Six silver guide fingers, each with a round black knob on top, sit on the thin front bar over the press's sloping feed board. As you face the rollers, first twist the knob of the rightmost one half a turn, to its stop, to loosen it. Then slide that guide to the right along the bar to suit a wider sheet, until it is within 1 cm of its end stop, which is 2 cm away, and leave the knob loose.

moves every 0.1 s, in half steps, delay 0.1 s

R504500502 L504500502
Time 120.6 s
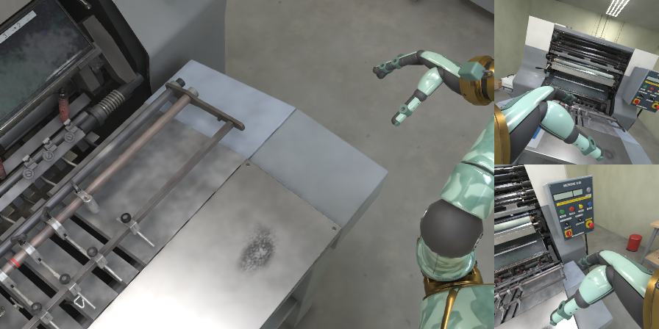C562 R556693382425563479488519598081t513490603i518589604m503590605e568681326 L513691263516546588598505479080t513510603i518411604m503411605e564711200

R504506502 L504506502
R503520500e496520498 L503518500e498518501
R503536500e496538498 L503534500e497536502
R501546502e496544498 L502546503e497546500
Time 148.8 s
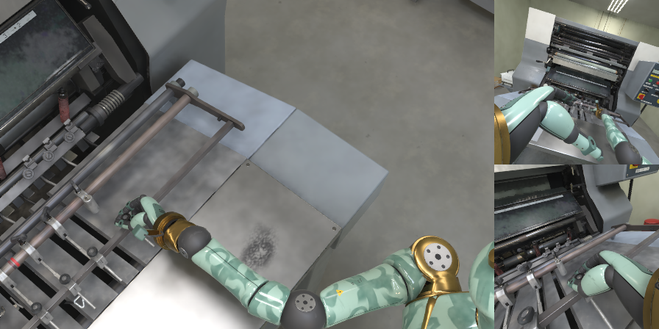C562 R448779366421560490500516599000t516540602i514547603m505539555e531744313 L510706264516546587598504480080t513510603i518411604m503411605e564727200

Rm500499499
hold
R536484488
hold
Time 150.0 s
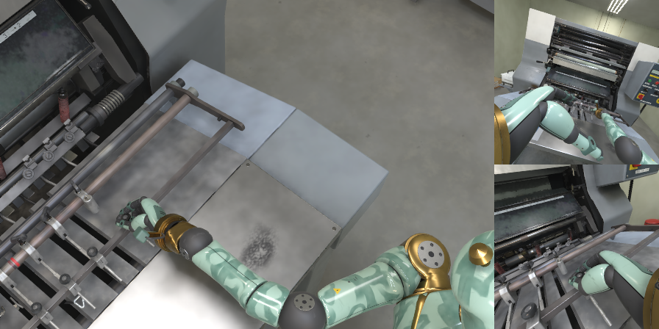C562 R448778365421560490499516599000t516543601i513554604m506538560e533738311 L511706263516546587598505479080t513510603i518411604m503411605e567728199

R531488492
R532488493
R531488494
hold
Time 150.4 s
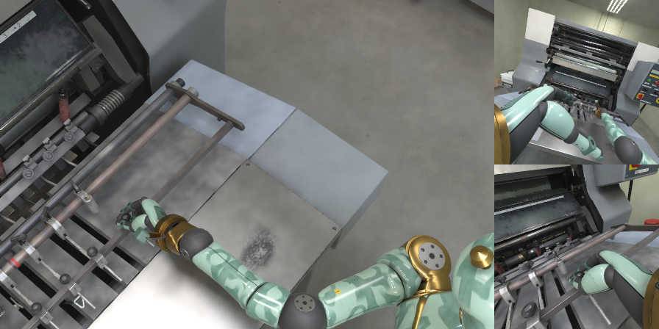C562 R449778365421560490499516599000t516544601i513556605m506538563e533738311 L511706263517546587598505479080t513510603i518411604m503411605e567728198

hold
hold
R522498499501500502500m500500506 L512502496
Rm499501507
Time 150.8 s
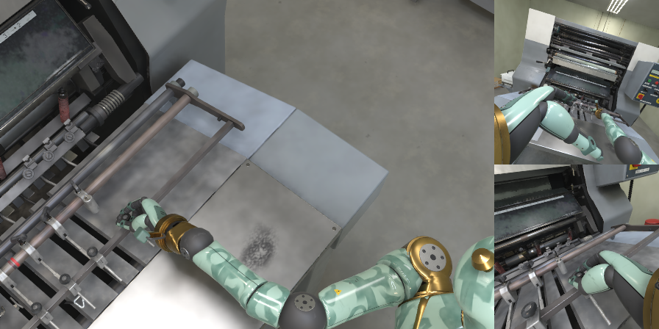C562 R449778365421560489499516599000t516544601i513556605m506539563e533738311 L512706263516546587598505479080t513510603i518411604m503411605e567727198

Rm499504509
R523496498m499504509
R522496499m499504509
R522496499
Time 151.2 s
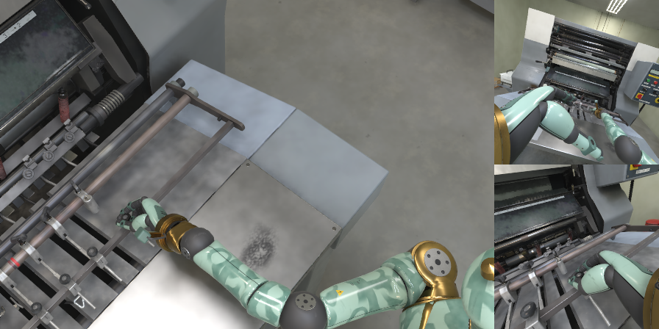C562 R449778365421560489498516599000t517543601i514555605m506538563e532739313 L512706263517546587598505479080t513510603i518411604m503411605e565727199

R518498497500500500500
R512500496500498500500
R506502495500496503500
R502504493498492504500
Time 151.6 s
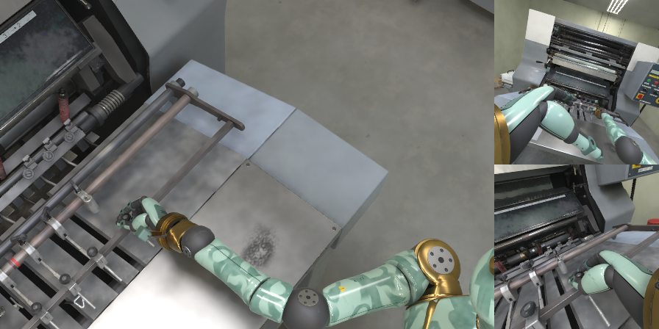C562 R449779365421560487497516599000t517543601i514555605m505537563e532740315 L513706264516546588598505479080t513510603i518411604m503411605e565727200

R498506494497486502500
R497508492497482502500e494482535
R494510489497482502500m500501507e495476536
R492510489497482502500m499504509e497482532
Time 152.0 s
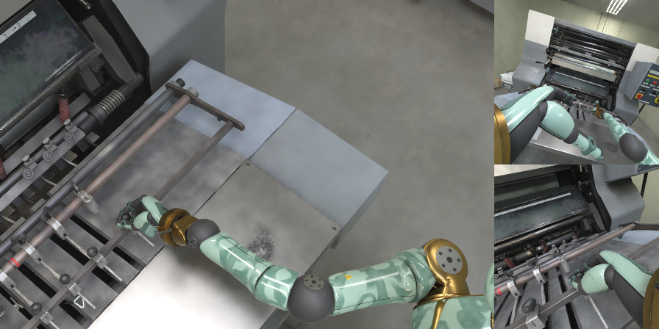C562 R449779365421557479487518598000t517543601i513554605m505537562e531737320 L514705264516546587598505479080t513510603i518411604m503411605e564727201

R493508488497486502500e499492518
R492508486m499504509e499500508
hold
hold
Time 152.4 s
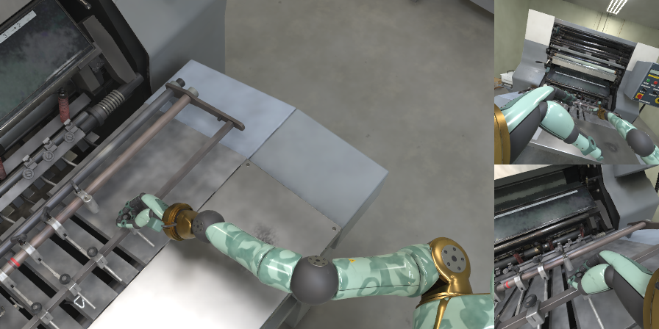C562 R449779365422555472480519596000t517543601i513553604m505536560e530733324 L514706264516546587598505479080t513510603i518411604m503411605e563727201

Rm500504509
R489508486497494500500
R488510484497490500500
R487510482496486501500
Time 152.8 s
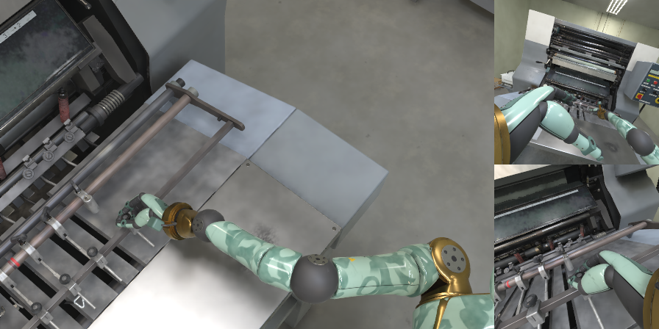C562 R449779365422555471478520596000t517543601i513553604m507537560e530733325 L514706264516546587598505479080t513510603i518411604m503411605e563727201

R487510482494482502500
R487510482495480504500
R487510482495478504500
R488510481495476504500
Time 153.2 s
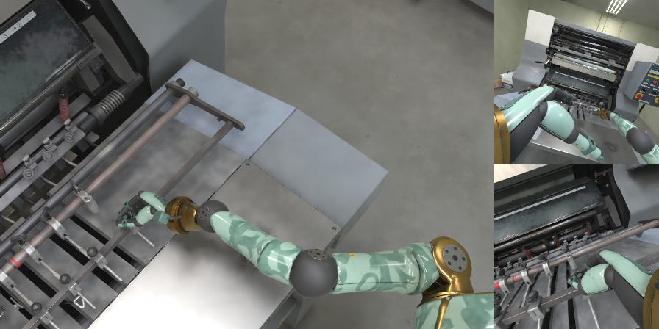C562 R449778365424553461468521592000t517543601i513553604m507537560e530734327 L514706264516546587598505479080t513510603i518411604m503411605e563727201

R488508481494474505500
R491508482492474503500
R493508480492474503500
R493508480494474505500
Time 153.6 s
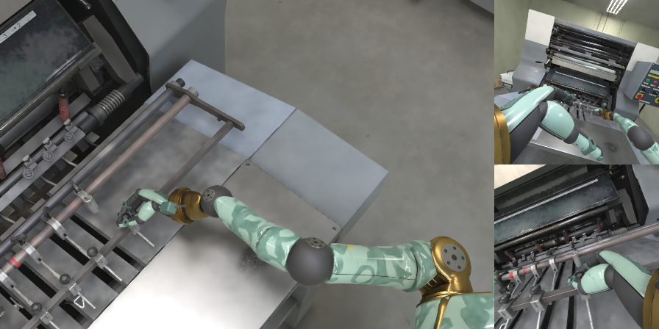C562 R450778365430549448453524585000t518543601i513552604m507537560e529734331 L514706264516546587598505479080t513510603i518411604m503411605e563728201

R493506480495476504500 L497502492
R494506479497484502500
hold
R492506479497494500500
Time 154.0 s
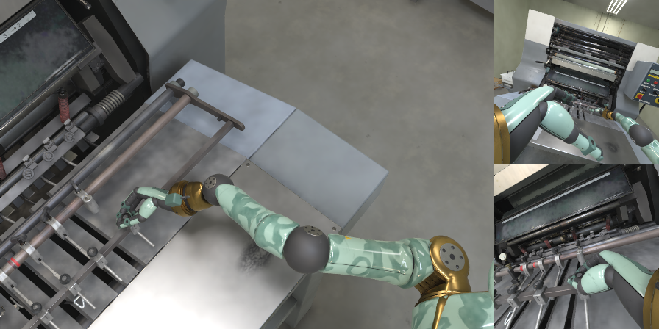C562 R450778365435546439443524579000t518543601i513552604m507537560e529735336 L514706264516546587598505479080t513510603i518411604m503411605e564728200

hold
hold
R495506476498494501500
R495506474498492501500
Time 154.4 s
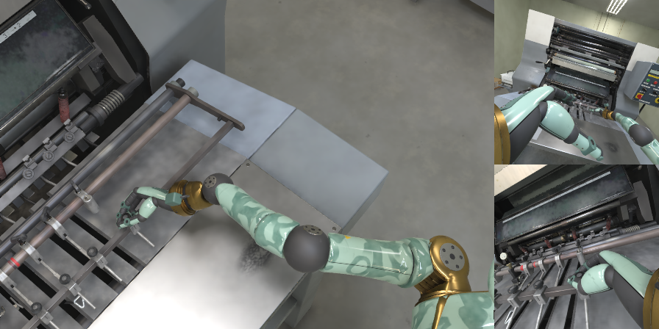C562 R450778365436546439443525578000t518543601i513552604m507537560e529735336 L514706264516546587598505479080t513510603i518411604m503411605e564728200

R497504470498490501500
R498504467496490501500
R499504466496490501500
R499504466498490501500
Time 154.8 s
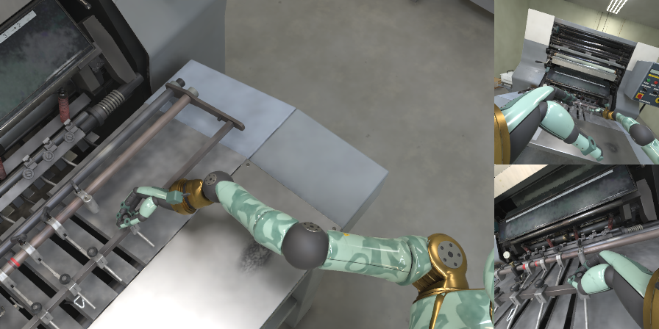C562 R450778364437545436441525576000t518543601i513553604m507537560e529734336 L513706265516546587598505479080t513510603i518411604m503411605e564728200

R499504466
R499504466
R499504466
R499504466
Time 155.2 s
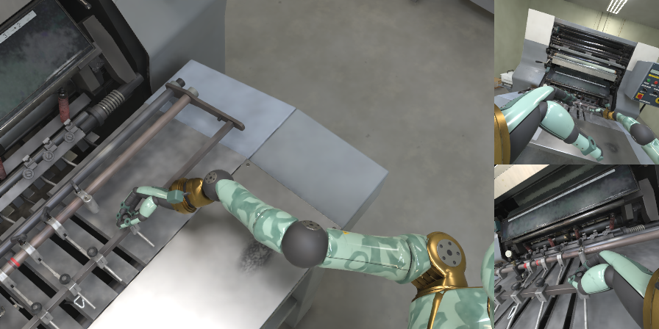C562 R450778364438545436439525576000t518544601i513553604m507537560e529734336 L513706264516546587598505479080t513510603i518411604m503411605e564728200

hold
R500502463497492502500
R501500462497490502500
R503500460496486501500
R505498459497484502500
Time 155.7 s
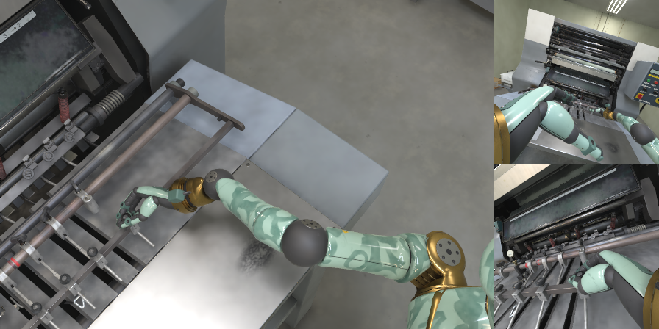C562 R451778364439544435438525575000t518544601i513554604m507538560e529733336 L513706265516546587598505479080t513510603i518411604m503411605e564728200

R506498458495484504500
R507498460495484504500
R507498460495480504500
R509498461495480504500
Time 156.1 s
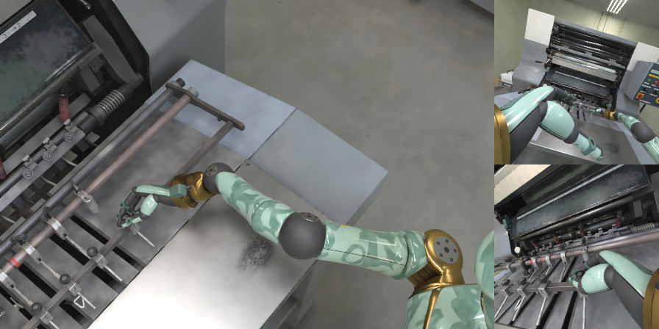C562 R451778364444542429432526569000t518545600i512556604m507538561e529733339 L513706265516546587598505479080t513510603i518411604m503411605e565729199

R509498461495480504500
R510498463495480504500
R511498462494480505500
R512498463494480505500
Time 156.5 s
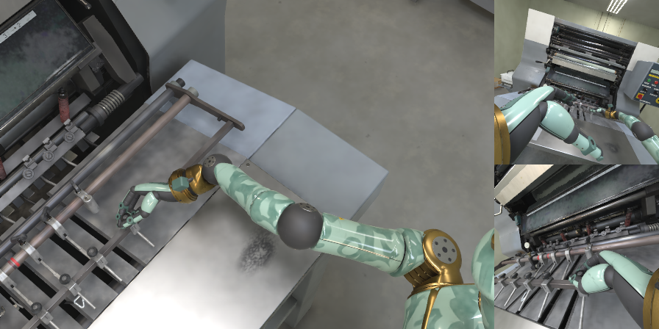C562 R452778364451540422425526561000t518546600i512558605m507538561e529735343 L513706264516546587598505479080t513510603i518411604m503411605e565729199

R512498463495480504500
R514498465495482504500
R514498465495486504500
hold
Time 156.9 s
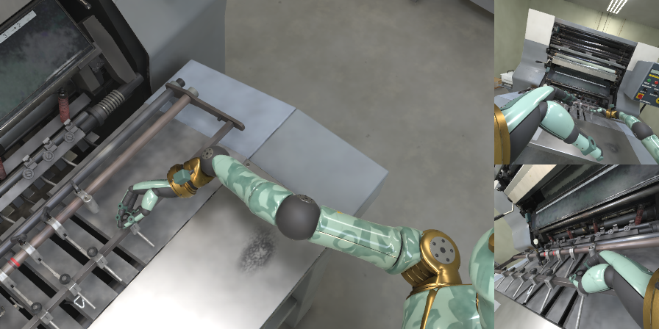C562 R453778364459537417419526552000t518547600i512559605m507538561e529737348 L513706264516546587598505479080t513510603i518411604m503411605e566729199

hold
Rt498509493m498502508
Rt501516487m497503509
hold
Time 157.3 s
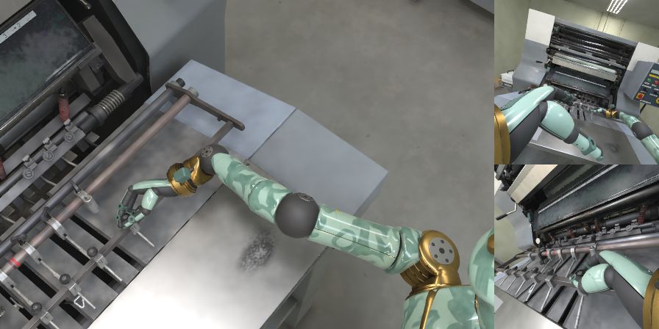C562 R453778364460536416418526551000t518546599i512559605m506538561e529738349 L513706264516546587598505480080t513510603i518411604m503411605e566729199

hold
Rt499516488
Rm500504509
hold
R513496460
hold
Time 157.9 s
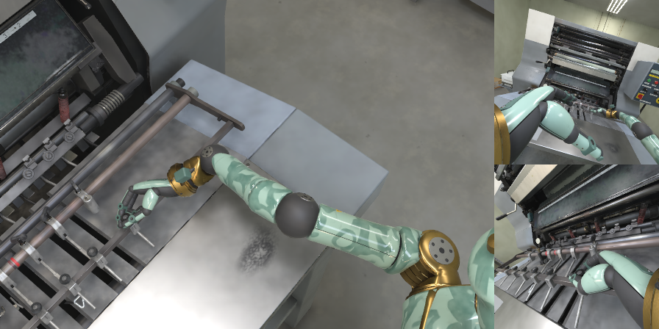C562 R453778364460536416418526551000t519547599i513559605m505538561e529738349 L513706264516546587598505480080t513510603i518411604m503411605e566729199

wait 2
Rt497507495m500502507
Rt499515489m500504509
hold
R516498461t500515489
Rm498504509
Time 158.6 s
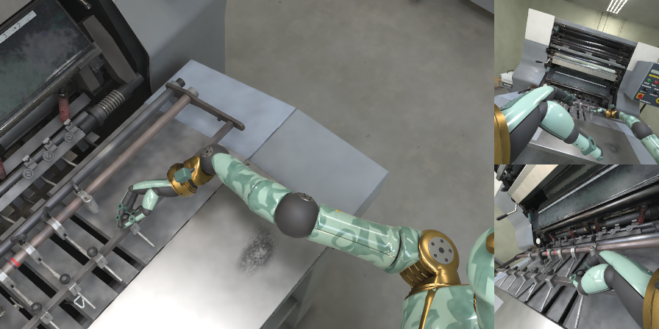C562 R453778364460536416418526551000t519547599i512559605m507538562e530737349 L512706264516546587598505479080t513510603i518411604m503411605e566729199

hold
hold
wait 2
R510500473t500508495i503482496m500500503
R504502485t499500500i500499500m500501501
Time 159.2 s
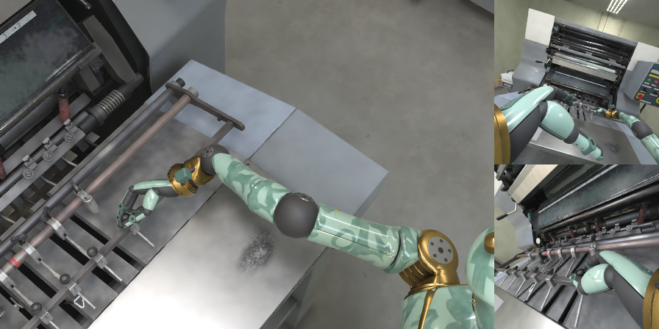C562 R453778364460536416418526550000t519547598i512560605m506539562e530737349 L512706264516546587598505479080t513510603i518411604m503411605e566729198

R501504494t500499500i500501500
R498506501t499498500i499502500
R495506504500502500500t500497500i500502500
R495506504502508499500t498487502i500503500m500500501
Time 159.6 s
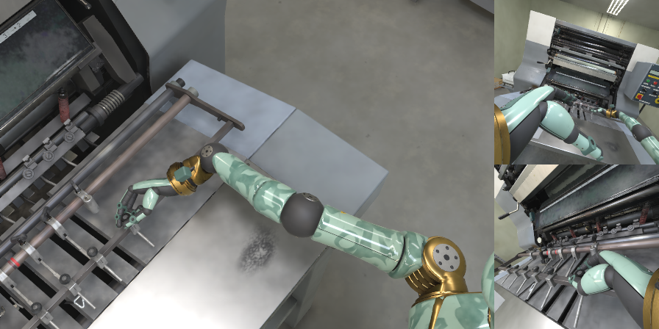C562 R453778364461536415417526549000t519544599i512563605m506539561e530743355 L515706262516545588598505480080t513510603i518411604m503411605e565728199

R492506506502518496500t495478504m500499501e495496476
R493504508505528494500t494476504i501500500m499498501
R499502506510538493500t496486503i501496500m499497501
R504498502513546490500i500494500
